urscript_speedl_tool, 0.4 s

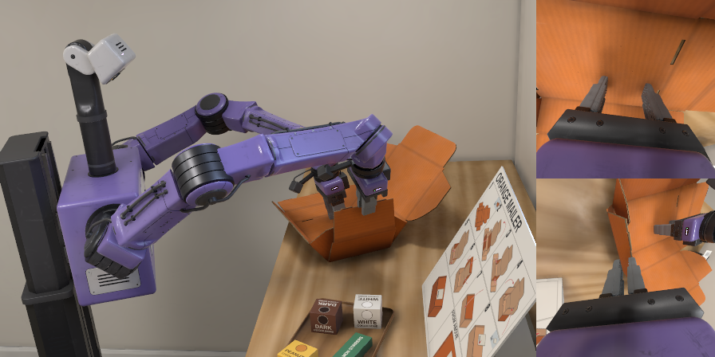R 155 595 1323, 1 88 47, -28 -45 85, 13. L 109 725 1544, 18 98 4, -24 0 97, 61. Base. Camera 742, -3 36 93, 100 10 0

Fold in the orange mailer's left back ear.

speedl(in_tool([0.004, 0.113, 0.096, 0.19, 0.35, -1.27]), a=5) # right
rq_move(173) # right
speedl(in_tool([-0.001, 0.112, -0.126, 0.19, -0.13, -0.10]), a=5) # left
rq_move(201) # left
set_base([0.000, 0.000, -0.002])
